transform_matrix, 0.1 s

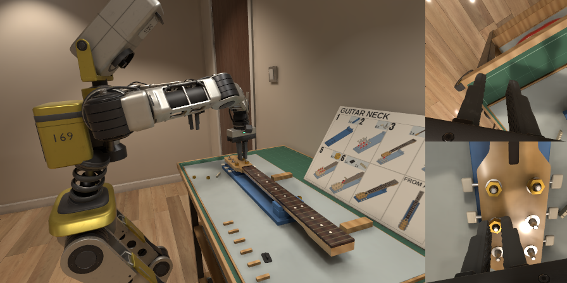R 525 33 76, 0 -1 -100, -100 -3 1, 13. L 437 346 164, 0 1 -100, 60 -80 0, 25. Base. Camera 39 -797 402, 38 89 -26, 91 -41 -8
right matrix: 0.031 -0.999 -0.005 0.525 -0.999 -0.031 -0.005 0.033 0.005 0.005 -1.000 0.076; gripper: 0.013
left matrix: 0.800 0.600 0.004 0.437 0.600 -0.800 0.005 0.346 0.007 -0.002 -1.000 0.164; gripper: 0.025
base: 0.000 0.000 0.000

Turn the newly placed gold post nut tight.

right matrix: -0.361 -0.932 -0.001 0.525 -0.932 0.361 -0.003 0.032 0.003 0.000 -1.000 0.076; gripper: 0.000
left matrix: 0.800 0.600 0.004 0.438 0.600 -0.800 0.005 0.346 0.006 -0.002 -1.000 0.164
